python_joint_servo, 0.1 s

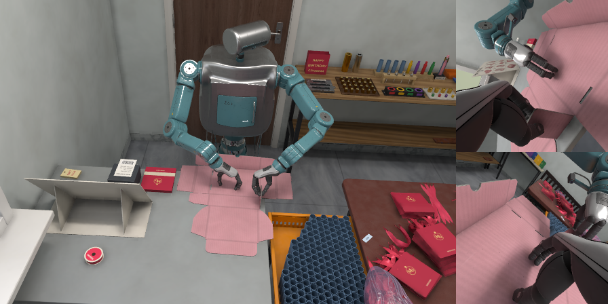R joints 54 14 -42 83 61 -78 -39, 529 -24 797, 1 0 -100, 17 99 0, 58, tips 15 10 124, 21 84 125, 4 83 125. L joints 78 34 -72 77 97 -51 -70, 621 111 851, 38 -8 -92, 5 100 -7, 0, tips 15 -33 123, 21 -45 124, 5 -46 124. Torso joints 234. Base. Camera 1774 -56 2041, -77 1 -64, -2 100 5
right.servo_j([0.944, 0.242, -0.739, 1.455, 1.063, -1.358, -0.672])
right.gripper.move(0.058)
right.move_thumb(0.015, 0.010, 0.124)
right.move_index(0.021, 0.084, 0.125)
right.move_middle(0.004, 0.083, 0.125)
left.servo_j([1.364, 0.594, -1.250, 1.338, 1.690, -0.896, -1.218])
left.gripper.move(0.000)
left.move_thumb(0.015, -0.033, 0.123)
left.move_index(0.021, -0.045, 0.124)
left.move_middle(0.005, -0.046, 0.124)
torso.move(0.234)
base.move(0.000, 0.000, 0.000)

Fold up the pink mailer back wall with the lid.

right.servo_j([0.924, 0.245, -0.742, 1.440, 1.057, -1.340, -0.683])
right.gripper.move(0.043)
right.move_thumb(0.019, 0.014, 0.125)
right.move_index(0.021, 0.082, 0.126)
right.move_middle(0.003, 0.082, 0.125)
left.servo_j([1.349, 0.648, -1.255, 1.448, 1.647, -0.854, -1.138])
left.move_thumb(0.016, -0.047, 0.119)
left.move_index(0.019, -0.035, 0.120)
left.move_middle(0.004, -0.044, 0.122)
torso.move(0.233)
